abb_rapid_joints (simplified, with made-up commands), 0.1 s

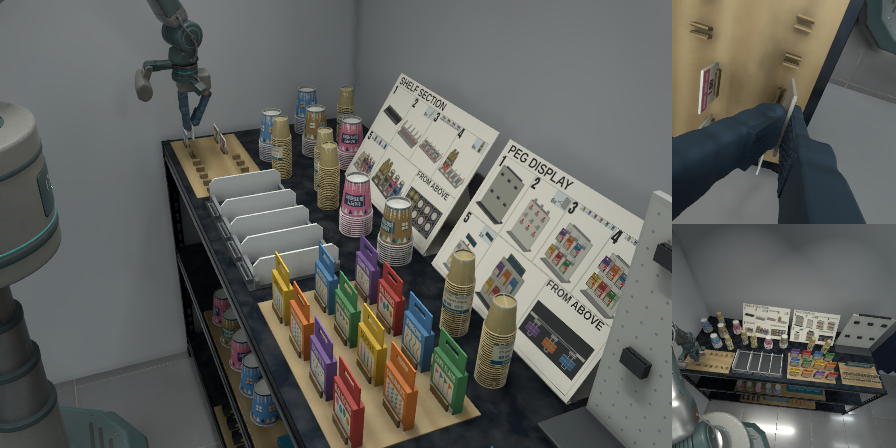R joints -35 57 92 10 28 -66, 519 362 104, 0 10 -99, -100 -2 0, 2. Torso joints 368. Base. Camera 255 -1256 746, 34 79 -51, 92 -38 2
MoveAbsJ [-34.5,57.5,91.8,10.3,27.6,-65.5], v10, fine, tool0;
g_MoveTo 1.5;
Set_torso [367.8];
Set_base [0.0,0.0,0.0];

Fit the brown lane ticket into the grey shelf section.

MoveAbsJ [-29.5,55.0,98.5,13.0,24.3,-72.7], v300, fine, tool0;
g_MoveTo 0.0;
Set_base [-0.2,0.1,0.0];
